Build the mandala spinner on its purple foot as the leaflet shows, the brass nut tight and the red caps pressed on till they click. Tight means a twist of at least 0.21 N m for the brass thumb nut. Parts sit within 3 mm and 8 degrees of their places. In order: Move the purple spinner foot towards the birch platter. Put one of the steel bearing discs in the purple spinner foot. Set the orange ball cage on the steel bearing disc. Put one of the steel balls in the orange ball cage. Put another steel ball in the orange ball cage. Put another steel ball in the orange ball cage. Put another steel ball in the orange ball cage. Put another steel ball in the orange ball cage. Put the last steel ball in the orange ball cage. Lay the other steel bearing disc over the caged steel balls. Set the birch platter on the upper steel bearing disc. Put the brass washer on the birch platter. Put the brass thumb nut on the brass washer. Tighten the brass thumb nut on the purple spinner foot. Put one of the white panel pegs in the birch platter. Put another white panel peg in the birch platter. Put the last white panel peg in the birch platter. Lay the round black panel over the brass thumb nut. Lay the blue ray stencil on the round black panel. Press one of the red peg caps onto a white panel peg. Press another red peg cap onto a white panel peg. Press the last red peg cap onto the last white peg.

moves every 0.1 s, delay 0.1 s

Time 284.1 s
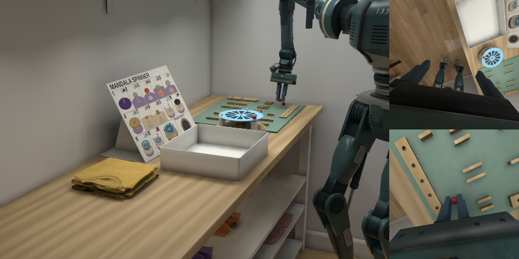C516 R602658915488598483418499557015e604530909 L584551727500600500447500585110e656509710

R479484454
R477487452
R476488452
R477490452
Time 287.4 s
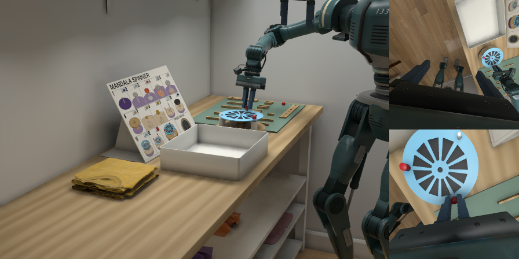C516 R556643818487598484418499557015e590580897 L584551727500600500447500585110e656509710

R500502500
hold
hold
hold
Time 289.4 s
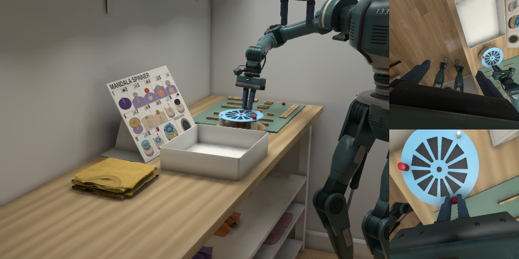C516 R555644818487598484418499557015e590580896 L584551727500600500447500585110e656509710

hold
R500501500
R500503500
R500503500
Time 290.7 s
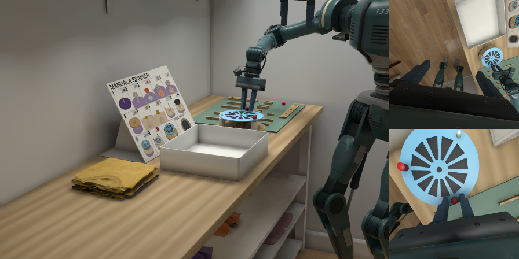C516 R555644818487598483418499557027e590581896 L584551727500600500447500585110e656509710

R502478504
R508478517501500499500
R515487531
R520496543502500498500
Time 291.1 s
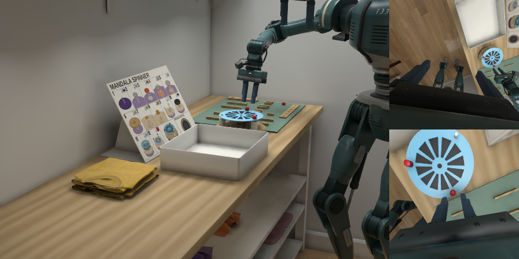C516 R558637823488598484418499557031e591576900 L584551727500600500447500585110e656509710

R523502548502500498500
R525506550502500498500
R525507551502499499500
R524508552503499498500e524449510
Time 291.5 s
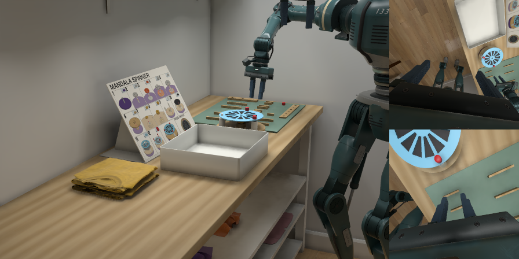C516 R568638843490599487418500557031e601555911 L584551727500600500447500585110e656509710

R524509551503500498500
R524510550502500498500 L500500500
R525511551502500498500
R524510551502500498500
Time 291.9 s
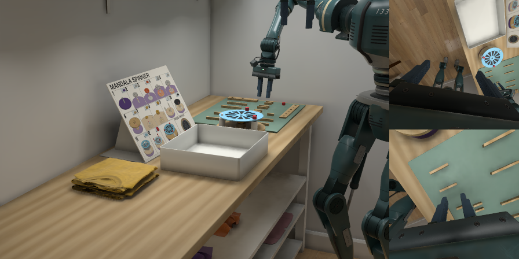C516 R578642865493599490418500557031e610535914 L584551727500600500447500585110e656509710

R524510552503500498500
R525510552503500498500
R525509550502499498500
R525509551502499498500
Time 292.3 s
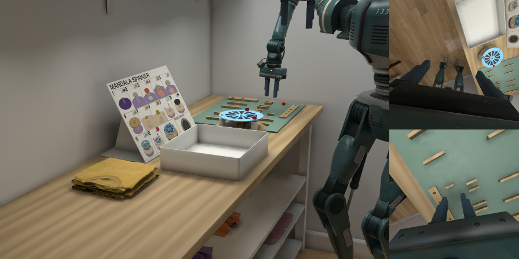C516 R589646887495600493418500557031e615524912 L584551727500600500447500585110e656509710

R525510550503500498500
R525510551503500498500
R524509551502500498500
R524509551502500498500
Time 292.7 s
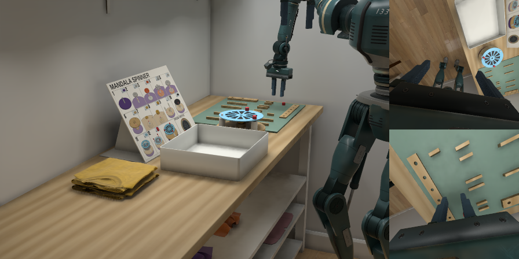C516 R599650908498600497418500557031e616521911 L584551727500600500447500585110e656509710

R524509548502500498500
R521509539
R515507528501499499500
R508504515501499499500
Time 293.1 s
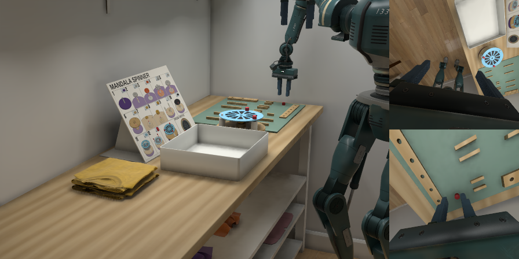C516 R608654926499600499418500557031e630527918 L584551727500600500447500585110e656509710

hold
hold
R500500500
R500502500
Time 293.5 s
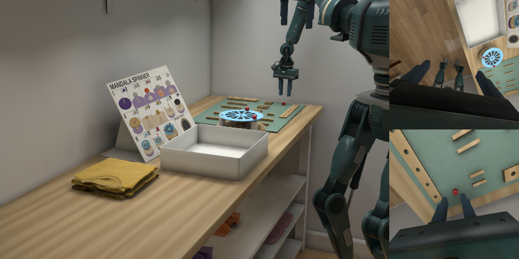C516 R609655929500600500418500557031e632529919 L584551727500600500447500585110e656509710

R499509500
R497517500
R497520500
R498520500
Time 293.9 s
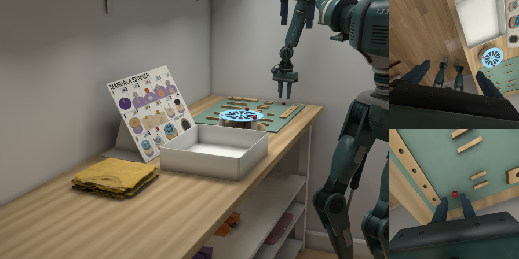C516 R608659929500600500418500557031e630532920 L584551727500600500447500585110e656509710

R500517500
R499513500501500500500
R500507500
hold
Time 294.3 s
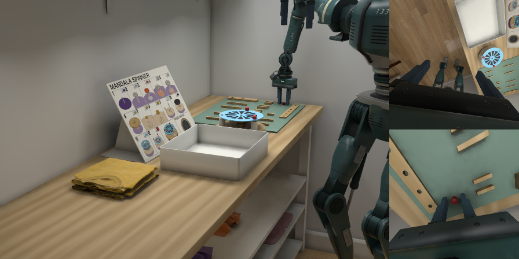C516 R608666929500600500418500557031e625538920 L584551727500600500447500585110e656509710

hold
hold
R500500500500500500469
hold
hold
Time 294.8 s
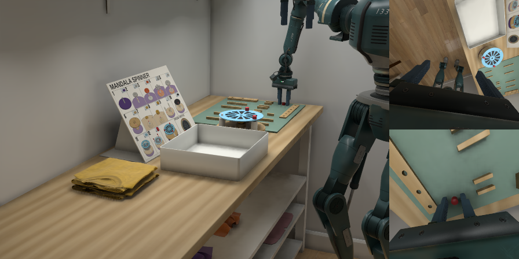C516 R608666929500600501418500557030e624538920 L584551727500600500447500585110e656509710

hold
hold
hold
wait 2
R499489500
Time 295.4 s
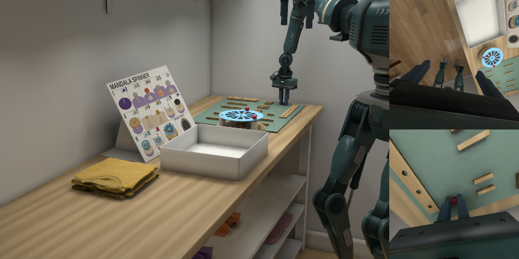C516 R608666929500600501418500557015e624538920 L584551727500600500447500585110e656509710

R498478497500499500500
R492474486500495500500e503477494
R483478473500492500500e491479491
R476482464500491500500e479481487
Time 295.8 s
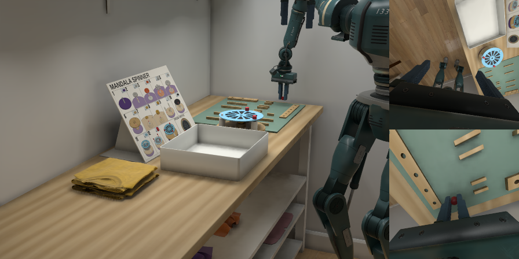C516 R606658925500600500415500553015e626531919 L584551727500600500447500585110e656509710

R473486458500490500500e474486485
R472490454500490500500e478492488
R471491454500490500500
R471492455500490500500
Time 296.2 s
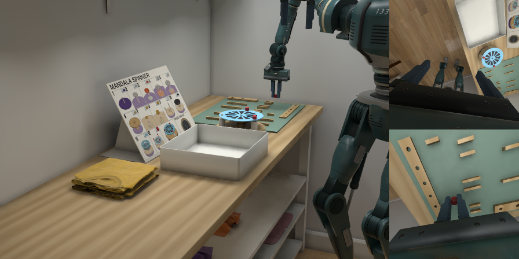C516 R595652907500600501408500540015e617525913 L584551727500600500447500585110e656509710

R471492455500490500500
R471492455499490500500
R471492454499489500500
R472493455500489500500
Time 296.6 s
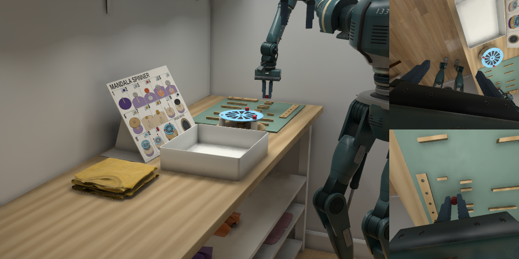C516 R584649890501600501404500527015e613528913 L584551727500600500447500585110e656509710

R472493454500490500500
R472493455500490500500
R472493455500490500500
R472493455500490500500
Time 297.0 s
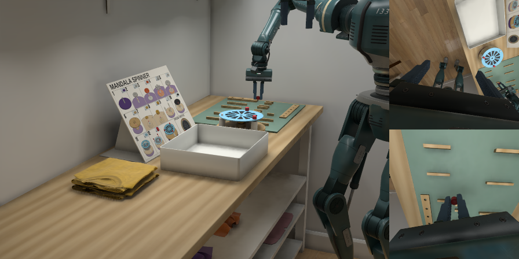C516 R572646871501600501401501512015e607540914 L584551727500600500447500585110e656509710

R472493455499490500500
R472493455500490500500
R472493455500490500500
R473493455500490500500e476545472
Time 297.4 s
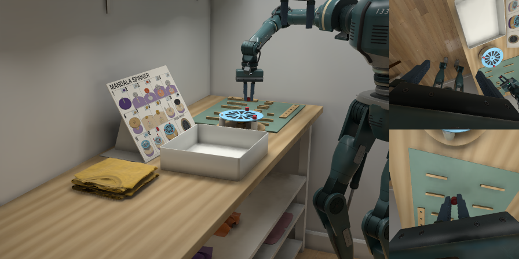C516 R558642850501600500400501495015e599560910 L584551727500600500447500585110e656509710

R473493455500489500500
R472493455500489501500
R472494455500490500500
R472495455500490500500
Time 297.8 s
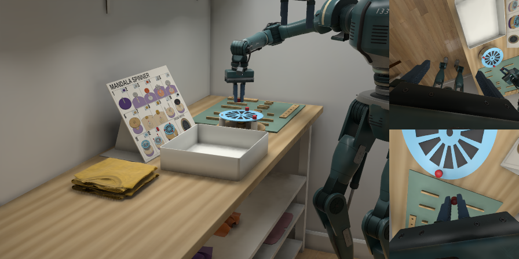C516 R546639830500600500402501479015e588578895 L584551727500600500447500585110e656509710

R473495455500489500500
R473496455500489501500
R474498457500490501500
R479501465499492501500
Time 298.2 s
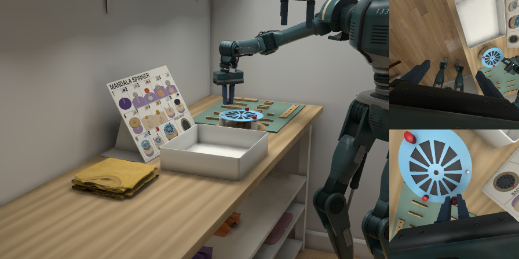C516 R535638811501600501407501464015e578585875 L584551727500600500447500585110e656509710

R485503476499495500500
R492503488500498500500
R497501496500499501500
hold
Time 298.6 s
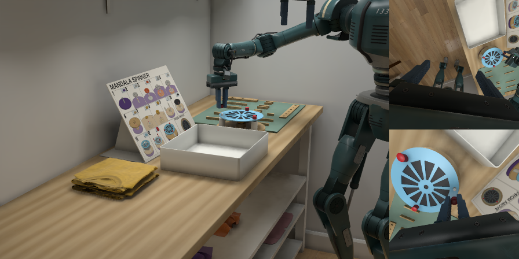C516 R529638802500600501409501458015e574585861 L584551727500600500447500585110e656509710

R500500501
hold
hold
R501501496
R502502493
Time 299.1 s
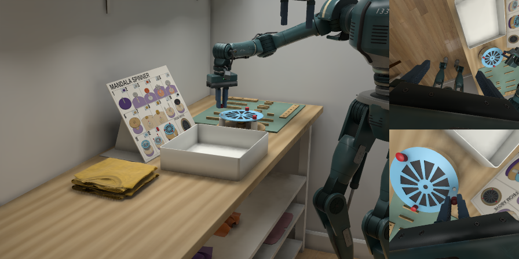C516 R529638802500600500410500457015e575586862 L584551727500600500447500585110e656509710

R502503491
R502504492
R502506494
R501509496
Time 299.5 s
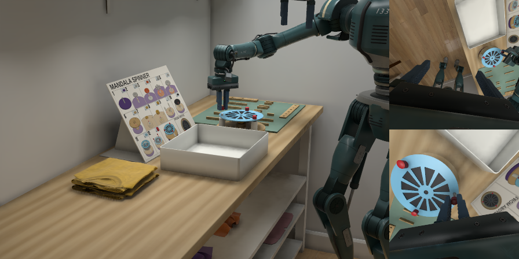C516 R530640799500600500410500457015e574586859 L584551727500600500447500585110e656509710

R500509498
R500508500
R500508500
R500508500
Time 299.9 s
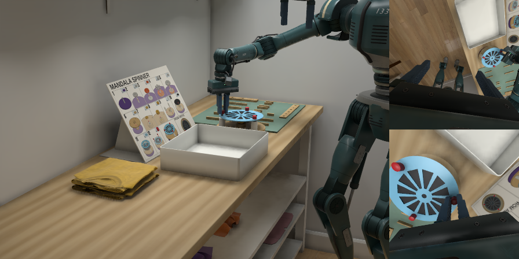C516 R530643798500600500409500457015e575587858 L584551727500600500447500585110e656509710

hold
hold
hold
R500504500
R500508500
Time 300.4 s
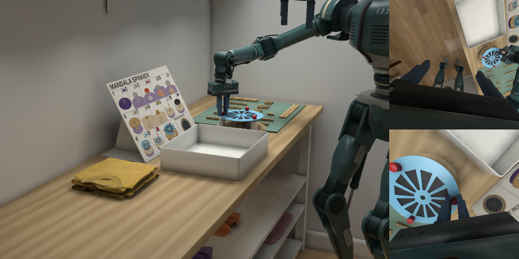C516 R530645798500600500410500457015e575588858 L584551727500600500447500585110e656509710

R501510500
R501511501
R502512501
R502512501
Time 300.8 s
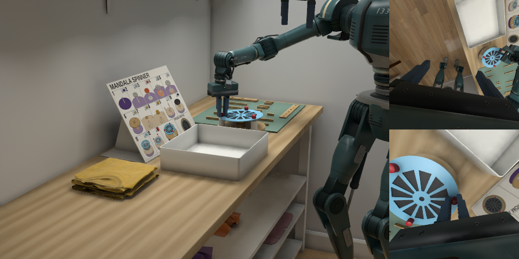C516 R529646798499600500409499458015e575588858 L584551727500600500447500585110e656509710

hold
hold
R502508501
R503504501
R502500501
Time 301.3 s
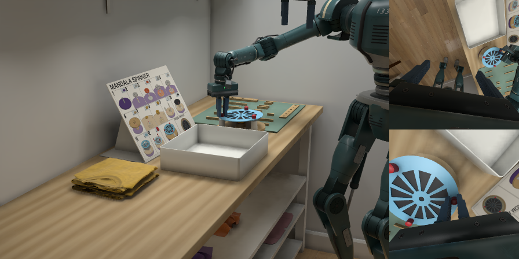C516 R529646798499600500409499457015e575588858 L584551727500600500447500585110e656509710

R502497501
R501495500
R500494500
hold
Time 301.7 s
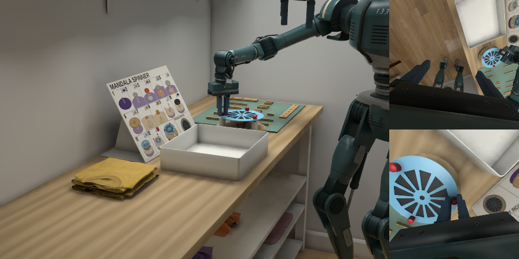C516 R530645798500600500410500457015e575588858 L584551727500600500447500585110e656509710

hold
hold
R500501500
R500503500
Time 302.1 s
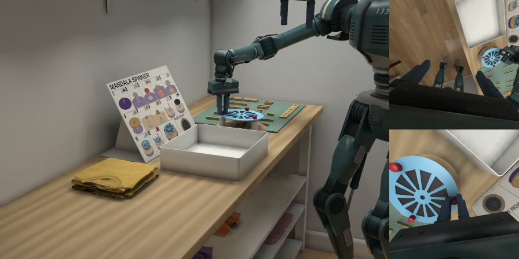C516 R530644798499600500410500457015e575588858 L584551727500600500447500585110e656509710

hold
hold
hold
R500500500500500500512
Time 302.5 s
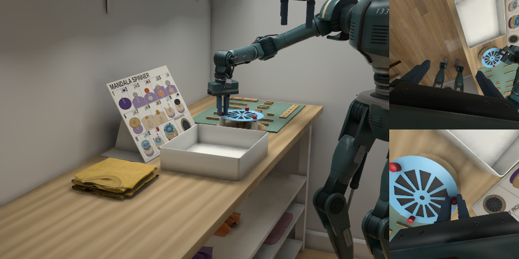C516 R530645798500600500410500457015e575588858 L584551727500600500447500585110e656509710

hold
hold
hold
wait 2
R501488500
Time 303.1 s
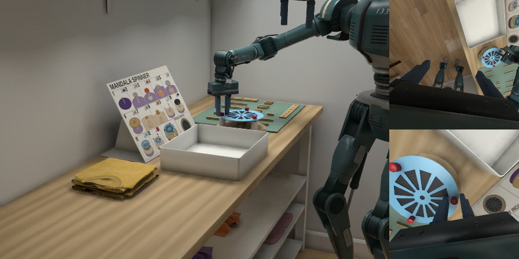C516 R530645798500600500410500457027e575588858 L584551727500600500447500585110e656509710

R504476500
R516468503
R530468505
R540470507
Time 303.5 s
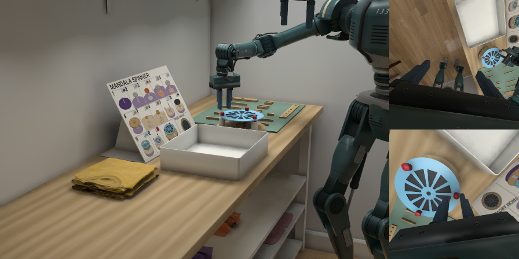C516 R533636798499600500410500457027e574585861 L584551727500600500447500585110e656509710

R545472508
R547474508
R547475508e502487520
R548475508e500480520
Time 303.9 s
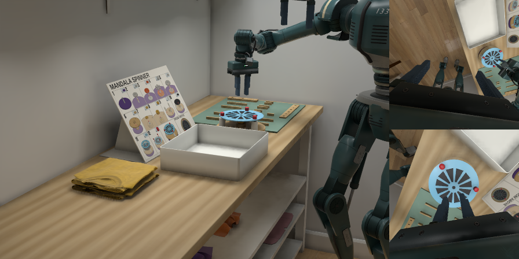C516 R551624801499600500410499457027e576583871 L584551727500600500447500585110e656509710

R547477507e499478517
R540486506e500483512
R529494505e501491508
R516499502e501498505
